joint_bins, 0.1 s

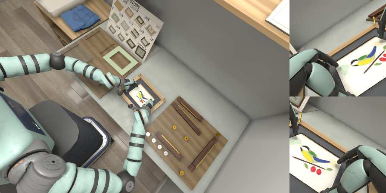R joints 29 52 -28 102 55 -62 68, 548 -255 40, 10 30 -95, 99 -9 7, 45, tips 13 0 105, 12 78 105, 5 36 63. L joints 68 11 -66 71 43 -67 99, 561 -122 40, 4 -31 -95, -99 8 -7, 45, tips 13 0 105, 13 -78 106, 5 -36 62. Torso joints 248. Base. Camera 307 -380 871, 31 19 -93, 69 -72 8

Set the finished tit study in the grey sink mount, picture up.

127 127 128 128 125 130 128 140 128 128 128 128 128 128 128 128 128 128 127 128 127 127 129 128 142 128 128 128 128 128 128 128 128 128 128 128 128 128
